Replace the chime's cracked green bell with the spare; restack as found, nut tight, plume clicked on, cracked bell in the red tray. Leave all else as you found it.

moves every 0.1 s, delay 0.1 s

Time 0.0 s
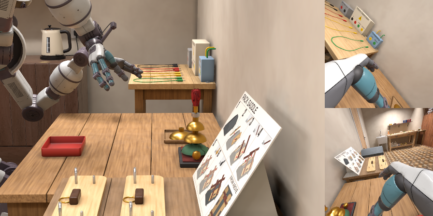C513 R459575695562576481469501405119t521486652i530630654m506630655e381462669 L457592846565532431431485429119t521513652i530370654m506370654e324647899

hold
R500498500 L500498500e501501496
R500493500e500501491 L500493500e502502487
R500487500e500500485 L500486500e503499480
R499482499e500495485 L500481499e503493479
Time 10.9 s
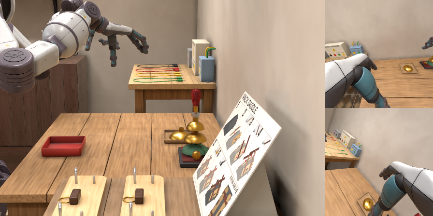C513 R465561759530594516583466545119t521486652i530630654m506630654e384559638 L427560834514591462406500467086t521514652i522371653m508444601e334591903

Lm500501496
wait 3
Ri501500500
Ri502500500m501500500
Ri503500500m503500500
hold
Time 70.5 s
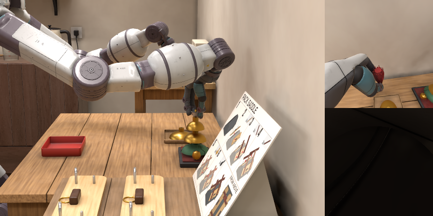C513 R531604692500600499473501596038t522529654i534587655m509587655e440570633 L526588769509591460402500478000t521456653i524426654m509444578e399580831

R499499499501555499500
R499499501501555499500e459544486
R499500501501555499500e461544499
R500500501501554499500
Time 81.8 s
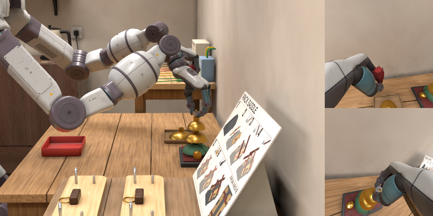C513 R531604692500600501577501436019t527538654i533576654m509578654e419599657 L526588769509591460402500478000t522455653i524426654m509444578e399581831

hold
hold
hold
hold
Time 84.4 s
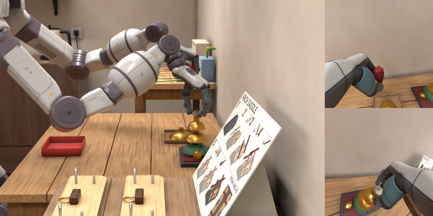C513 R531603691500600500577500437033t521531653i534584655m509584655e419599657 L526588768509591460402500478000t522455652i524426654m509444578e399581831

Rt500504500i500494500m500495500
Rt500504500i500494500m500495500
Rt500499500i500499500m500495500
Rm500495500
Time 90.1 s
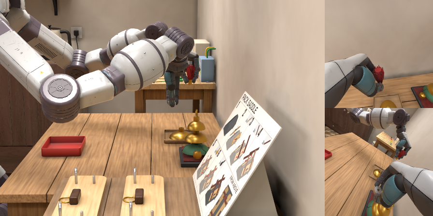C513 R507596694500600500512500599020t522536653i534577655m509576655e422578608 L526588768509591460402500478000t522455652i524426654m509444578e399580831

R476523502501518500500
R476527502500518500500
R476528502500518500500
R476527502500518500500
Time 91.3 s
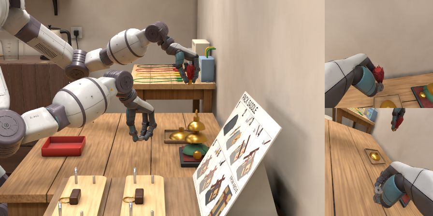C513 R479633696500600500577500564020t521536653i533577655m509576655e381602600 L526588768509591460402500478000t522455652i524426654m509444578e399580831

R497532500
R500523500
R500515500
R500510500
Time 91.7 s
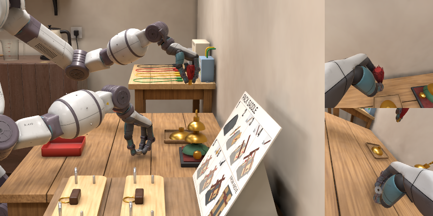C513 R478643696500600500578500563020t521536653i533577655m509576655e377604601 L526588768509591461402500478000t522455652i524426654m509444578e399580831

R500508500
hold
hold
hold
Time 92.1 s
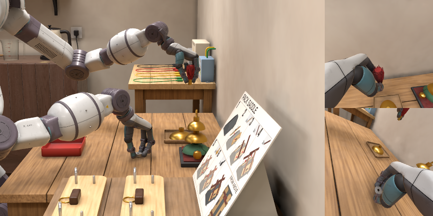C513 R478645697500600501578500563020t521535653i533577655m509576655e376605601 L526588768509591460402500478000t522455652i524426654m509444578e399580831

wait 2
Rt502508498i499494498m500498499
Rt501503500i500498500m500499500
Rt500499500i500501500m500501500
hold
Rt500499500i500502500m500501500
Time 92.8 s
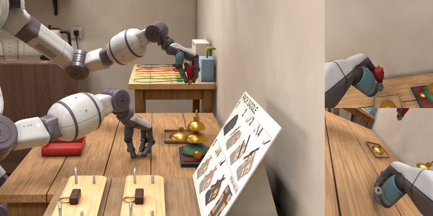C513 R478645696500600501578500563022t521534653i534577655m509577655e376605601 L526588768509591460402500478000t522455652i524426654m509444578e399580831

Rm500501500
Rt500497500i500504500m500504500
Rt500493500i500510500m500510500
Rt501489500i500514500m500512500
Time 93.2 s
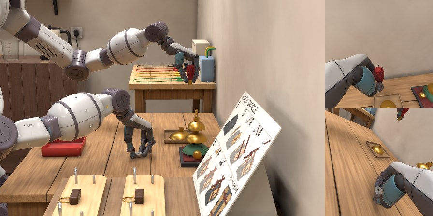C513 R478645697500600500578500563024t521533653i533578655m509578655e376605601 L526588768509591460402500478000t522455652i524426654m509444578e399580831

Rt501488500i500514499m500510500
Rt501491500i500510499m500507500
Rt500494500
Rt500501500i500501500m500501500
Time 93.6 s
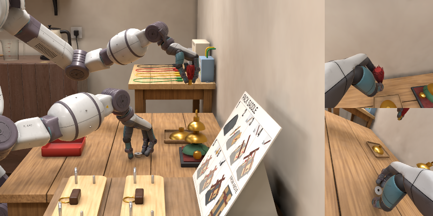C513 R478645697500600500578500563049t522522653i533594654m509590654e376605601 L526588768509591460402500478000t522455652i524426654m509444578e399580831

Rt500505500i500497500m500499500
Rm500498500
Ri500496500
Rt500504500
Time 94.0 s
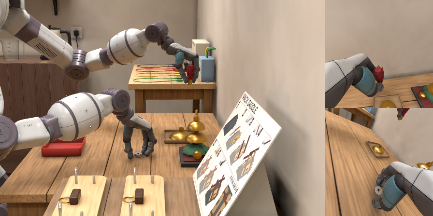C513 R478645696500600500578500563046t522524653i533592654m509589654e377605601 L526588768509591461402500478000t522455652i524426654m509444578e399580831

Ri500497500
Ri500501501m500499500
Rt500507499i500499500m500496499
Rt500511499i500497500m500495499
Rt500511498i500496499
Ri500496500
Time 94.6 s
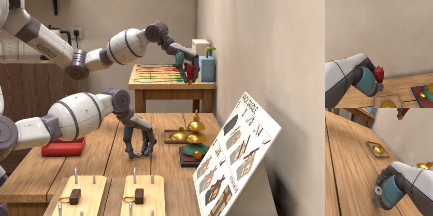C513 R478645696500600500578500563035t522531652i533588654m509585653e377605601 L526588768509591460402500478000t522455652i524426654m509444578e399580831

Rt500503500i500497500
Rt500499500i500499500m500501500
Rt500491502i500502501m500505502
R500500500m500504501
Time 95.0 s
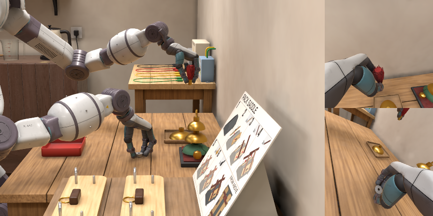C513 R478645697500600501578500563029t522536652i533586654m509584653e376605601 L526588768509591460402500478000t522455652i524426654m509444578e399580831

R500494500t500488502i500507501m500507501
R500487500t500486501i500510500m500508500
R501475499t500488500i500510500m500510500
R500466500t500494500 Lt502480493
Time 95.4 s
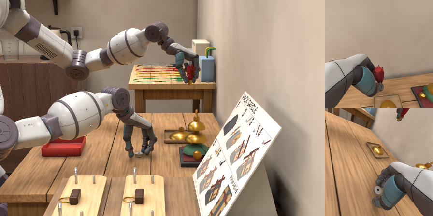C513 R478641696500600500578500563052t522521654i533594655m509593655e378604600 L526588768509591460402500478000t522455652i524426654m509444578e399580831

R500458500i500502500
R500455500
R500457500
R500462500
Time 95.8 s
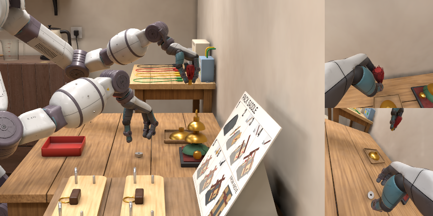C513 R478624696500600500578500563060t521517654i533598655m509598654e384600599 L526588768509591460402500478000t521455652i524426654m509444578e399580831

R500471500
R500480500
R500491500
hold
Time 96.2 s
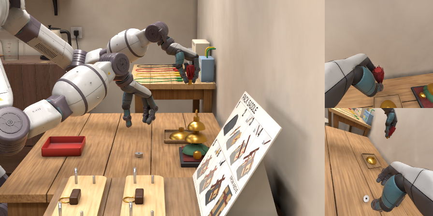C513 R478613696500600500578500563060t521518654i533598655m509598654e388598599 L526588768509591460402500478000t521455652i524426654m509444578e399580831

hold
hold
Rt500499500i500502500m500499500
Rt500493501i498510502m499488496
Rt500482501i494520501m498468476
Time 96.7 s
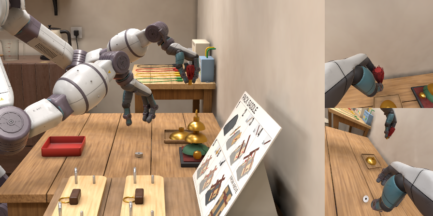C513 R478612696500600500578500563061t521517654i533599655m509598654e388598599 L526588768509591460402500478000t521455652i524426654m509444578e399580831

Rt500474499i491522499m499460454
Rt500476497i491521496m500470448
Ri493513497m501487463 Lt504480493
Rm501496486
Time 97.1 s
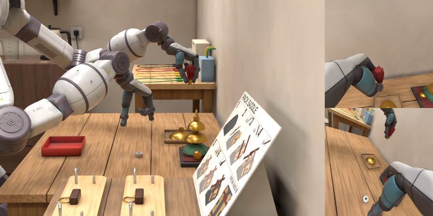C513 R478612696500600500578500563080t521490653i524626654m508556604e388598599 L526588768509591460402500478000t521455652i524426654m509444578e399580831

Rm500500494
Rm500500497
hold
hold
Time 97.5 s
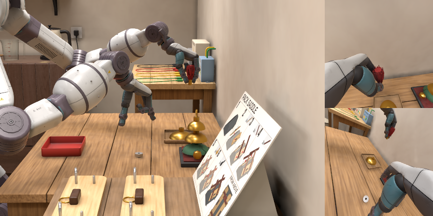C513 R478612697500600500578500563084t521486652i521628653m508554593e388598599 L526588768509591460402500478000t522455653i524426654m509444578e399580831

hold
R505497493t500507502i500498501
R511494484t500510501i500495501
R519490472t500513501i500492501
R525488464t500512500i500490500
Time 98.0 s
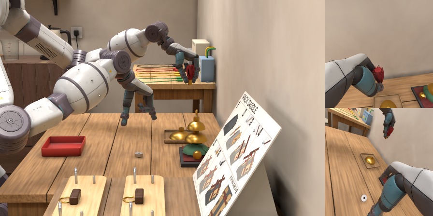C513 R480611694500600500578500563078t521492653i521625654m508554593e389596597 L526588768509591460402500478000t522455653i524426654m509444578e399580831

R529486458500501500500t500511500i500490500
R531486458501503500500t500511500i500490500
R531487463503508500500t500511500i500490500
R530491471505512501500t500512500i500489500
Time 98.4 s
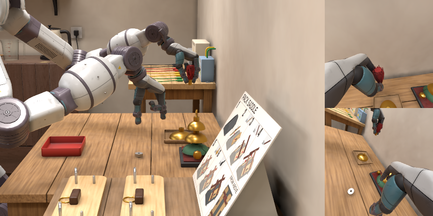C513 R493605675500600502580499560054t522508653i522611655m508554593e391588589 L526588768509591460402500478000t522455653i524426654m509444578e399580831

R526495481506515501500t500511500i500489500
R523497488507517501500t500510500i500489500
R519498493507518501500t500509500i500489500
R518499495507518501500t500508500i501489500
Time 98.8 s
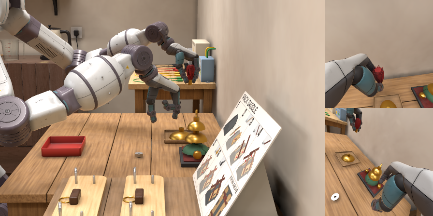C513 R504602668499599512591496541035t521521653i522597655m508554593e392590592 L526588768509591461402500478000t522455653i524426654m509444578e399580831

R517500497507518501500t500499500i500498500
R516501497507518501500t500502500i500496500m500500499
R515501498507517500500t500499500i500499500m500501500
R515501497507517500500t500504500i500495500
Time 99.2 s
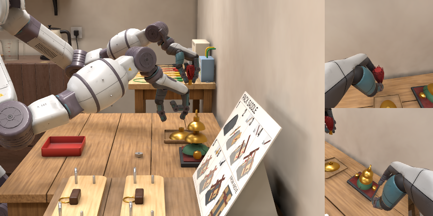C513 R511602667500598522598495519029t521524653i522592655m508554593e393594597 L526588768509591461402500478000t522455653i524426654m509444578e399580831

R515501498507518501500t500505500m500500501
R516501499507518501500t500502500i500498500
R517501503507517501500t500506499i500495499m500500498
R518503507507517501500t500502500i500499500m501500500
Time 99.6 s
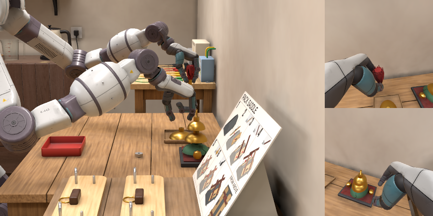C513 R517602666506595532600496493022t522528653i522587655m508554593e393599604 L526588768509591461402500478000t522455653i524426654m509444578e399580831

R518505514506515501500t500503500i500497500m500500499
R516507521504511500500t500499500i500501500m500500501
R514507527502506500500
R511507529i500501500
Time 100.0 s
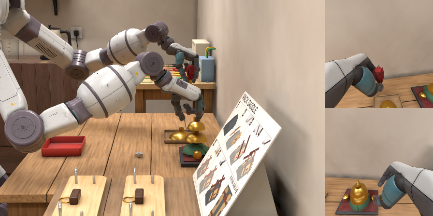C513 R525604672511592539596500472019t522531653i523585655m509554592e397603616 L526588768509591461402500478000t522455653i524426654m509444578e399580831

R508507527
R507505523
R506505520
R505504518
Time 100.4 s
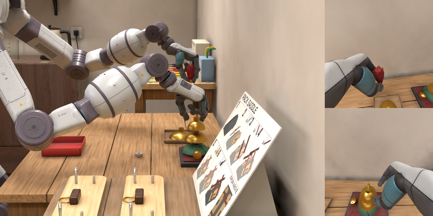C513 R529607684512591539595500470020t521530653i523586654m509554593e402605626 L526588768509591461402500478000t522455653i524426654m509444578e399580831

R505503516
R505502514
R503501509
hold
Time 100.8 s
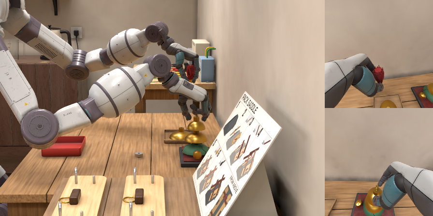C513 R531608690512591539595500470020t521530653i523586655m509554593e404605630 L526588768509591461402500478000t522455653i524426654m509444578e399580831

hold
hold
hold
hold
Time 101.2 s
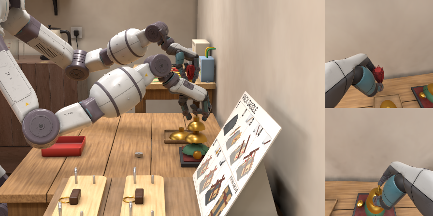C513 R531608691512591539595500470020t521530653i523586655m509554593e404605630 L526588768509591460402500478000t522455653i524426654m509444578e399580831

R499501500t500501500i500499500
R498501500t500504500i500496500
R498501500
Rt500504500i500496500
Rt500503500i501496500
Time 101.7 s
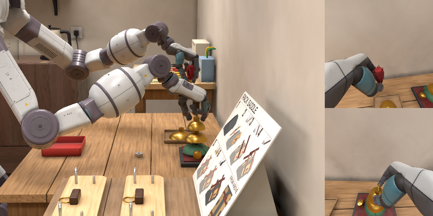C513 R531609691512591539595500470015t522533653i523583655m509554593e403605630 L526588768509591460402500478000t522455653i524426654m509444578e399580831

Rt500503500i501496500
Rt500503500i501496500
Rt500503500i500496500
Rt500503500i500496500
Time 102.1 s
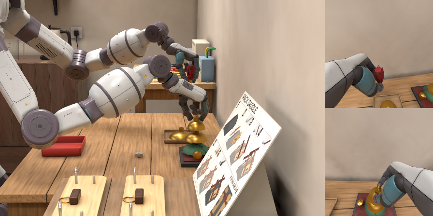C513 R531609691512591539595500470010t522536653i524579655m509554593e403605630 L526588768509591460402500478000t522455653i524426654m509444578e399580831

Rt499503500i500496500
Rt500503500i500501500
Rt500499500i500499500
Rt501504499i501494498m500500499
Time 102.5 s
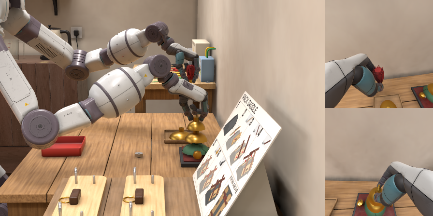C513 R531609691512591539595500470007t522539653i524578655m509554593e403605630 L526588768509591460402500478000t522455653i524426654m509444578e399580831

Rt501510497i502487496m500499496
Rt501514496i502484495
Rm500500496
Rm500500496
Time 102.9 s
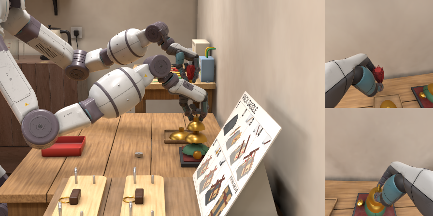C513 R531609691512591539595500470004t521540652i524575654m509554589e403605630 L526588768509591460402500478000t522455653i524426654m509444578e399580831

Rm500500496
Rm500500496
Rm500500496
R499498500
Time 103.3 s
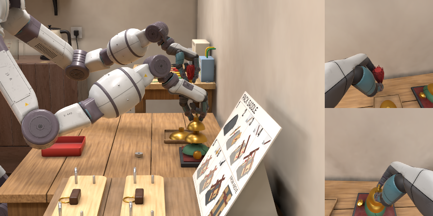C513 R531609691512591539595500470004t521540652i524575654m509554584e403605630 L526588768509591460402500478000t522455653i524426654m509444578e399580831

R499491500m500500496
R499483500
R499475500
R500472500m500501498
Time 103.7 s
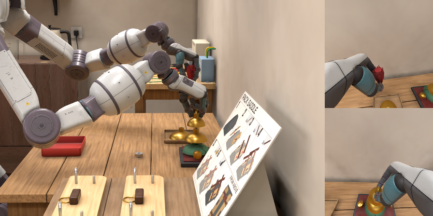C513 R531604691512591539595500470004t521540652i524576655m509554580e404605630 L526588768509591460402500478000t522455653i524426654m509444578e399580831

R500469500
R499470500
R499471500
R499471499
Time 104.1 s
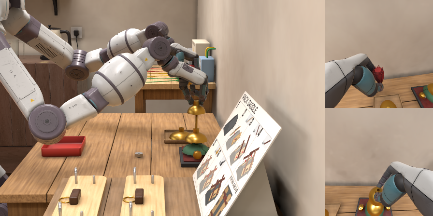C513 R531590691512591539595500470005t521540652i524575654m509555579e410601631 L526588768509591460402500478000t522455653i524426654m509444578e399580831

R491475495e506493492
R481481490
R467491483
R458501478500499500500t503513497m500501500
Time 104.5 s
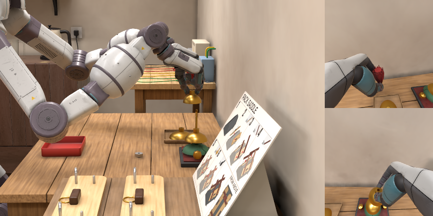C513 R523583687512591539595500470005t521540652i524575654m509555579e409600626 L526588768509591460402500478000t522455653i524426654m509444578e399581831

R457517477500498500500
R461531479500497501500
R468542483500497501500
R475547486500496501500
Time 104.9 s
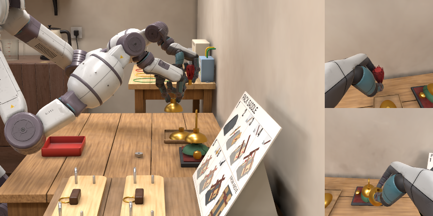C513 R508591679512591539596499473005t521540653i524575654m509556579e395605617 L526588768509591460402500478000t522455653i524426654m509444578e399581831

R477550489501496501500
R478551488501496500500
R478551488500496500500
R480549490500497500500e461504487
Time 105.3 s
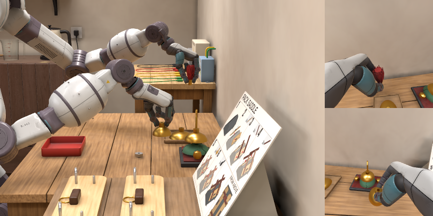C513 R497615673509591540598500479005t521540653i524575654m509556579e371611609 L526588768509591460402500478000t522455653i524426654m509444578e399581831

R487547493500498500500
R493544496
R498535499
R499525500
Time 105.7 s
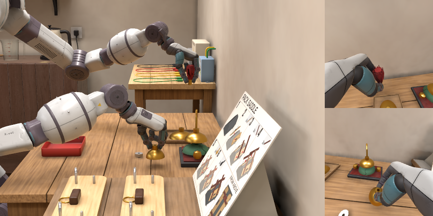C513 R493632671508591540598500481005t521540653i524575654m509556579e362612608 L526588768509591460402500478000t522455653i524426654m509444578e399581831

R500516501
R500511500t503510497i502490497
R500506500t501503499i501497499
Rt500499500i500501500
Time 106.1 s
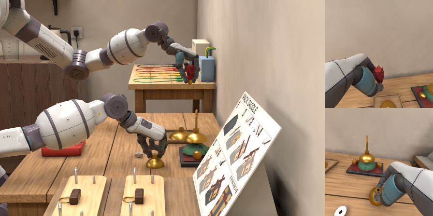C513 R494638671508591540598500481006t522540653i524576655m509556579e359614609 L526588768509591461402500478000t522455653i524426654m509444578e399580831

hold
Rt499499500
Ri500501500
Rt499497500i499503500
Rt500493500i499507500m500498503
